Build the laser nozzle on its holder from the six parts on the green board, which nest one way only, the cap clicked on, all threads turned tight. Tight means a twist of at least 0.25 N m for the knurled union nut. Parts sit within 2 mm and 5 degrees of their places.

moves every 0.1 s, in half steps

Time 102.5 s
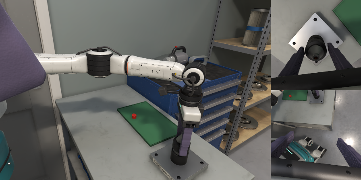C526 R480503279512590541550530419128e441490203 L544613371500600500508500600069e472546394

L500500500500410500500
L500500500500396500500
L500500500500394500500
L500500500500392500500
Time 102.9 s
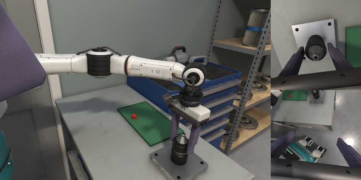C526 R480503279512590541550530419128e441490203 L544613371500600500438500579069e472546394

L500500500500394500500
L500500500498394499500
L500500500498394499500
L500500500500394500500
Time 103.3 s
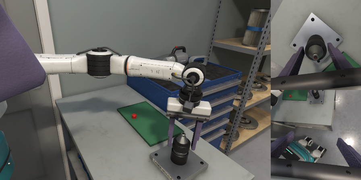C526 R480503279512590541550530419128e441490203 L544612371500600500400500509069e472547394

L500500500500394500500e503508497
L500500500500394500500
L500502500500394500500
L500500500500394500500
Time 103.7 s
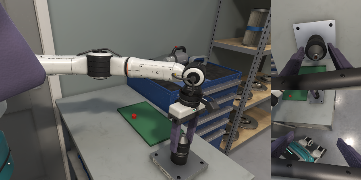C526 R480503279512590541550530419128e441490203 L544613371500600500425500433069e472548394

L500500500500394500500
L500500500500394500500
L500500500500394500500
L500500500500394500500
